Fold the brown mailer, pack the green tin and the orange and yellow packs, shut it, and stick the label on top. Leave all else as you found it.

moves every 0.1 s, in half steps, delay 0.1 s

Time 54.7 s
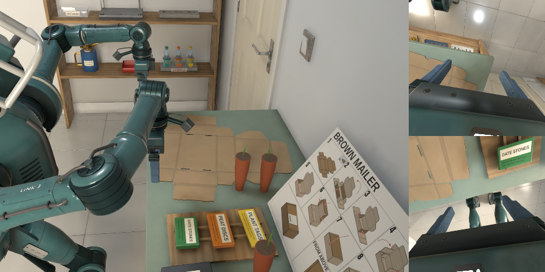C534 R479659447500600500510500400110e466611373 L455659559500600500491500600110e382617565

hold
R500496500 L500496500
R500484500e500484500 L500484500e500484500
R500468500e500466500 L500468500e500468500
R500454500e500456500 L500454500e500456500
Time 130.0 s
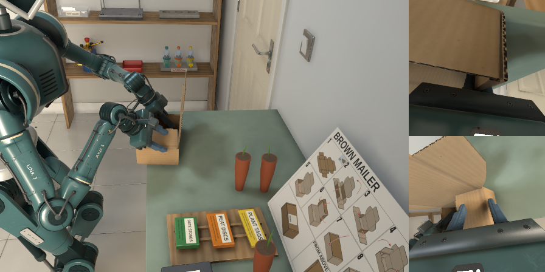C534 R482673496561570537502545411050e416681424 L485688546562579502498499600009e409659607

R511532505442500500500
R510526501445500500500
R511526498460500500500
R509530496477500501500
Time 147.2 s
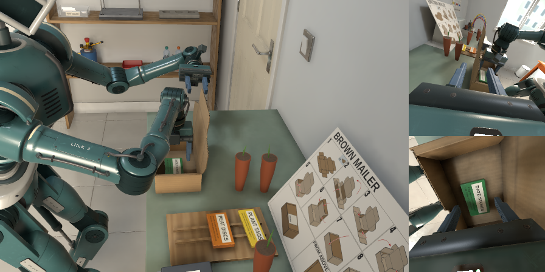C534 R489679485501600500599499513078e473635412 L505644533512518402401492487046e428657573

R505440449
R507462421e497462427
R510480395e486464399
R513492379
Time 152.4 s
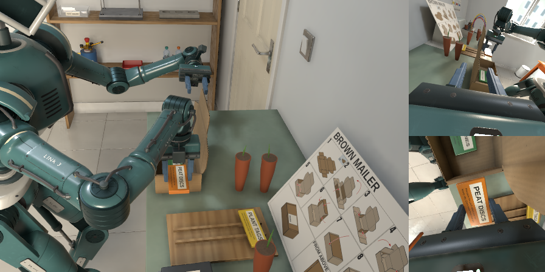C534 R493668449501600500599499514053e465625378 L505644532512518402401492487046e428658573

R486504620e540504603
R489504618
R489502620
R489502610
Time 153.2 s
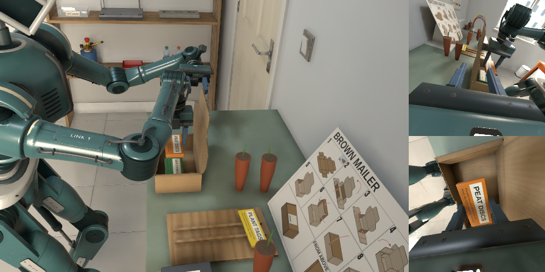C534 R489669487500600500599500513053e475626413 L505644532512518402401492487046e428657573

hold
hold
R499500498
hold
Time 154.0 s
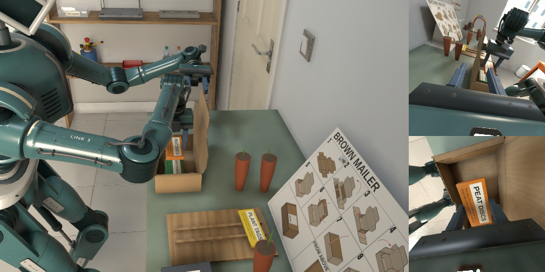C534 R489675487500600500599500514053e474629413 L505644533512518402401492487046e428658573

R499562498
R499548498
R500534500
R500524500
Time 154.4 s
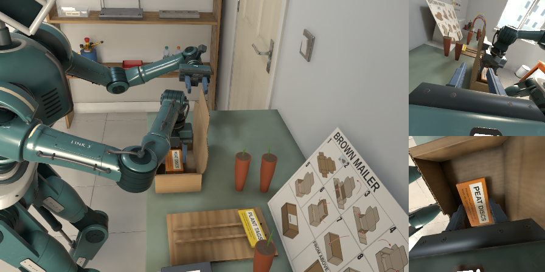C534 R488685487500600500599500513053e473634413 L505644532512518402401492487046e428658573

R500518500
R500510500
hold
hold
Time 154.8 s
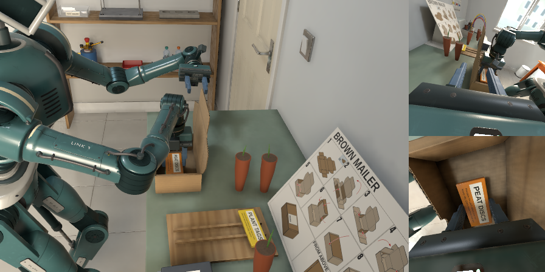C534 R489687487501600500599499513053e473635413 L505644532512518402401492487046e428657573

R500506500500500500515
hold
hold
hold
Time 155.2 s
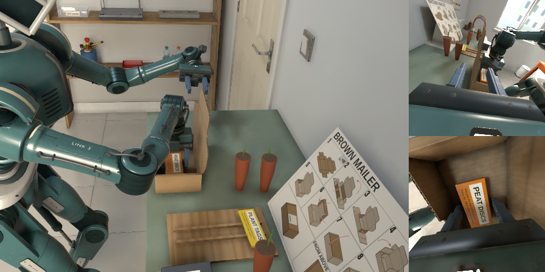C534 R489688487501600500599499513068e473636413 L505644533512518402401492487046e428658573

hold
hold
R499480498
R501446494e508468494
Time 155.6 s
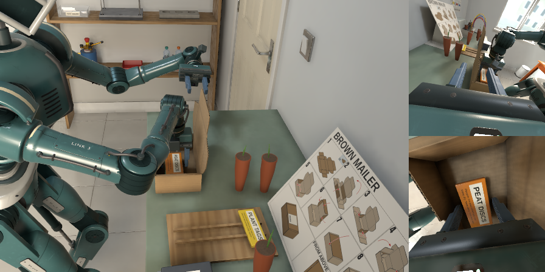C534 R489688487501600500599499513068e473636413 L505644533512518402401492487046e428658573

R503422486
R502424477
R505436456
R507456431
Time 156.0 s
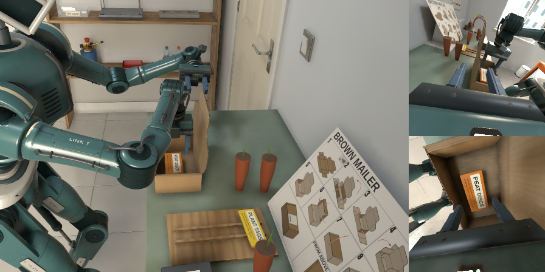C534 R489673483501600500599499514068e474629410 L505644533512518402401492487046e428657573

R510474402
R510488385
R516496376
R525498378
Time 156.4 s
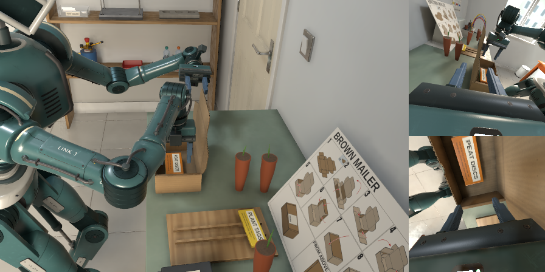C534 R491668461501600500599499513068e471626392 L505644533512518402401492487046e428657573

R540498390
R556498403498498501500e472486447
R574498420498496501500e487482473
R593496434
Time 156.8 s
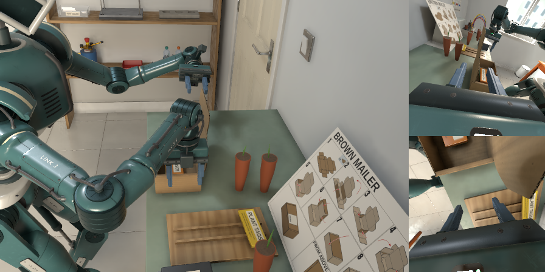C534 R502667439500600500599500515068e464625375 L505644532512518402401492487046e428657573

R607496448500496500500
R621494458499494498500
R620496464499494498500
R610496470499496498500
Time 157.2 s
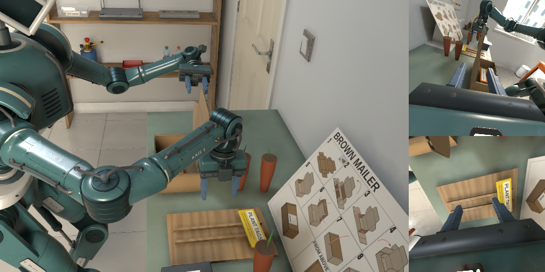C534 R525666428500600501598500518068e466622379 L505644532512518402401492487046e428658573

R598500474499496498500
R573524483
R544548490498498497500
R521542496
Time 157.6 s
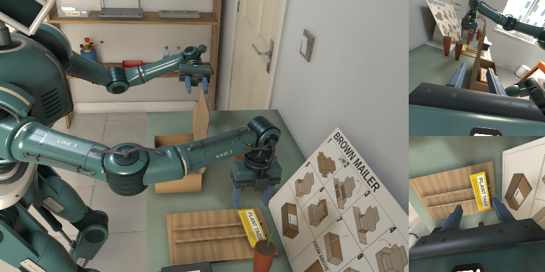C534 R543669423499600501598500520068e473619394 L505644533512518402401492487046e428658573

hold
hold
hold
R501500502500500500500
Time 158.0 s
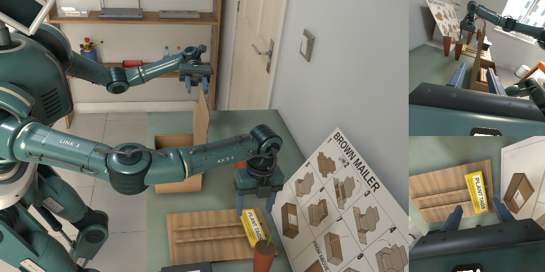C534 R544673423501600500598499521068e473621397 L505644533512518402401492487046e428658573

hold
hold
R500500500
hold
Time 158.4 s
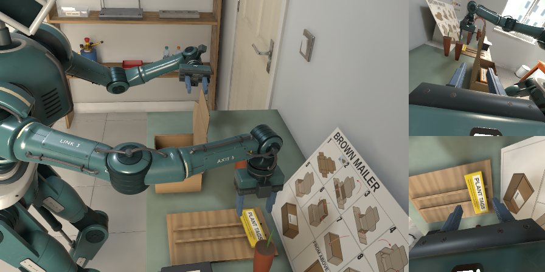C534 R544673423500600500598500521068e473621397 L505644533512518402401492487046e428658573

R500512500
R501534502
R502550503
R501554502
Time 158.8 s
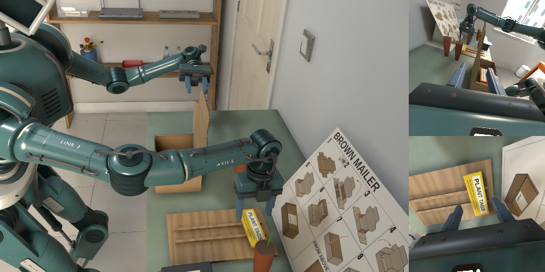C534 R545678423501600500598499521068e473622398 L505644532512518402401492487046e428658573

R500544500
R500534500
R502520499
R500510500
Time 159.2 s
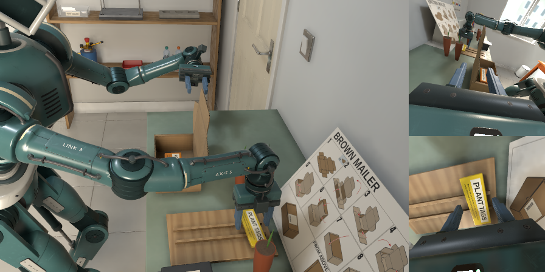C534 R545686424500600500598500521068e473627400 L505644532512518402401492487046e428658573

hold
hold
hold
R500500500500500500460
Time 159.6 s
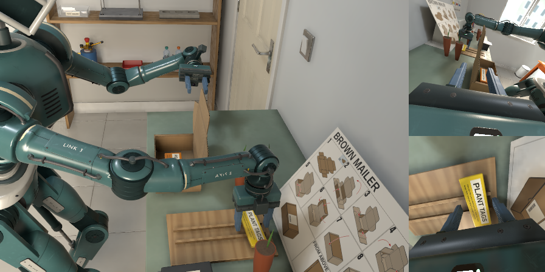C534 R545687424500600500598499521068e473627400 L505644533512518402401492487046e428658573

R500500500500500500460
R500500500500500500460
R500500500500500500460
R500500500500500500460
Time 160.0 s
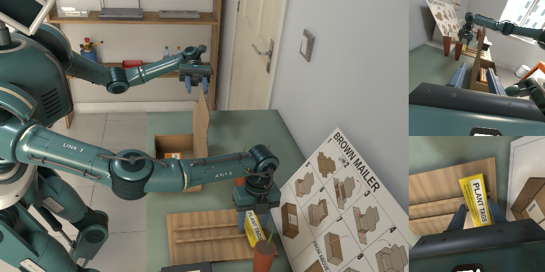C534 R545687424501600500598499521045e473627400 L505644533512518402401492487046e428658573

R500500500500500500490
R500500500500500500490
R500500500500500500490
R500500500500500500490
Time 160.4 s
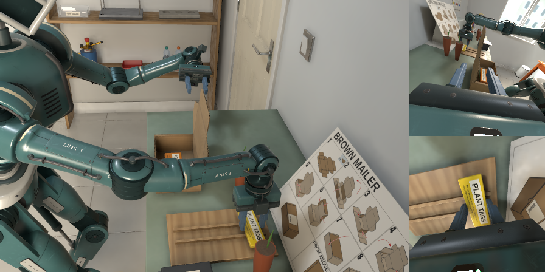C534 R545687424500600500598500521043e473627400 L505644533512518402401492487046e428658573

hold
hold
hold
hold
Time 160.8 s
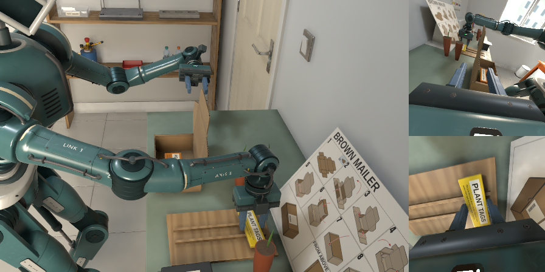C534 R545687424500600500598500521043e473627400 L505644533512518402401492487046e428658573

R500462500e501476490
R497428502
R476420507
R449440514501502502500
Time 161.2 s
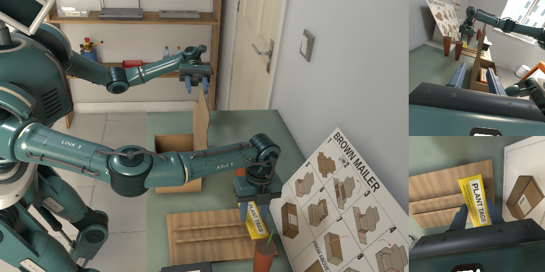C534 R544677424501600500598499521043e473623398 L505644533512518402401492487046e428657573

R422464520501504502500
R401480528501504502500
R385490533501506502500e465506429
R377490539501506502500
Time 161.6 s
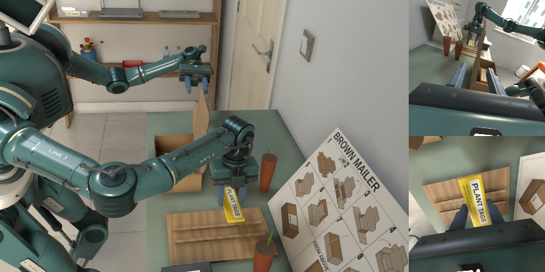C534 R527670428502600500598498519043e468623383 L505644532512518402401492487046e428657573

R378492545499506503500
R391494553
R408496568501504504500
R426500583
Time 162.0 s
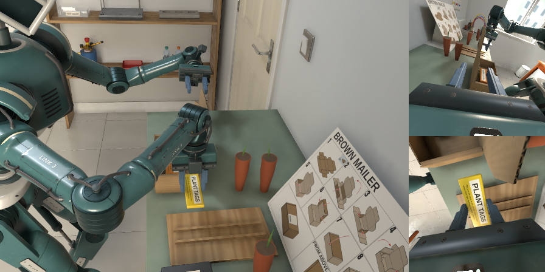C534 R500668440501600500599499514043e463624375 L505644532512518402401492487046e428657573

R447502598501502502500
R465502607
R478502618e539502592
R485502623
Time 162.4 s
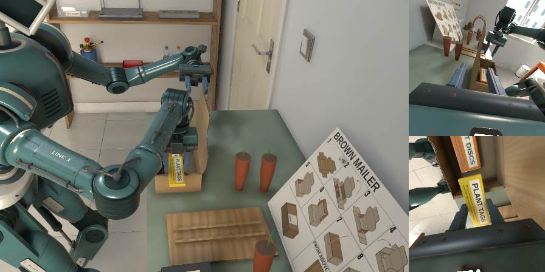C534 R492668459500600500599500514043e469626385 L505644532512518402401492487046e428657573

R489504625
R488504623
R492502585
R497500538
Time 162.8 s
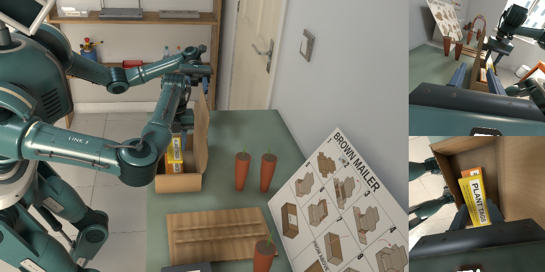C534 R489669485500600499599500514043e475626409 L505644533512518402401492487046e428658573

hold
hold
hold
R499534498 L502498477
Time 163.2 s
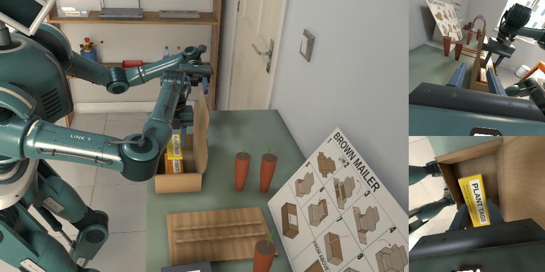C534 R489669487500600500599500513043e475626413 L505644532512518402401492487046e428658573

R501566497 L504496452
R501570497 L507496438
R502552499 L505496439
R500534500 L503496440
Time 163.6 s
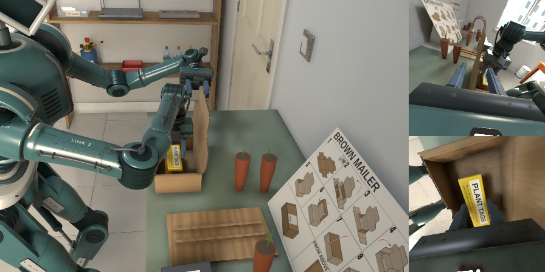C534 R489681487500600500599500514043e474632413 L506643523511518402401492487046e429659570

R500524500 L505496442
R500512500 L503498440
L502498446
L504500466
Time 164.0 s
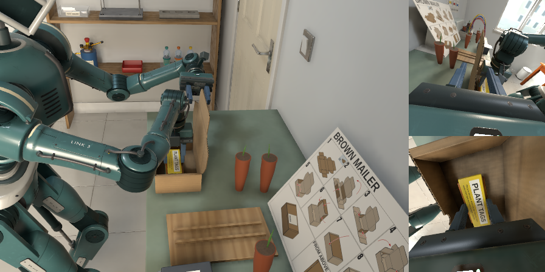C534 R489684487500600500599500513043e473634413 L507642510512518402401492487046e431661565

L502498489
hold
L501500502
hold
